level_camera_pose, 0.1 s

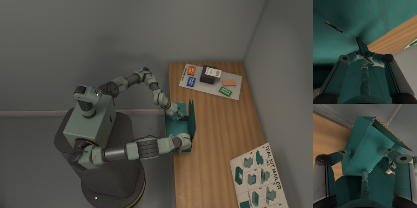R 143 1415 690, 0 90 43, 0 -43 90, 76, tips 0 -46 147, 39 23 146, -40 23 146. L 169 1449 898, 63 77 -8, 12 0 99, 0, tips 0 9 146, 5 -4 145, -4 -3 145. Base. Camera 2356, 0 82 57, 100 0 0
R536854422500590543500457590076t500500500i500500500m500500500 L542862474563577492512500599000t500500500i500500500m500500500 B500500500

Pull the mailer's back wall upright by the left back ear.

R536855422501591541500459591077i501501500m499500500 L542863474563578492512500599039t500472479i469519469m534520466
